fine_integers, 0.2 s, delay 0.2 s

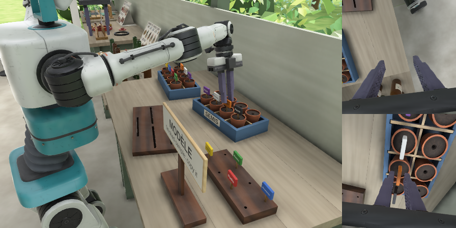R 621 -192 119, -3 -24 -97, 99 -13 0, 22. L 341 351 323, 0 -1 -100, -93 37 0, 65. Base. Camera -71 -824 563, 49 73 -49, 82 -57 -2
62066,-19168,11855,22264,19641,-2768,2187,34063,35067,32277,17554,-26027,71,6488,0,0,0

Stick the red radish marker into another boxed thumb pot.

59304,-22168,15188,24383,17568,-3145,5826,34034,35077,32286,17555,-26029,73,6488,-1,-2,-2
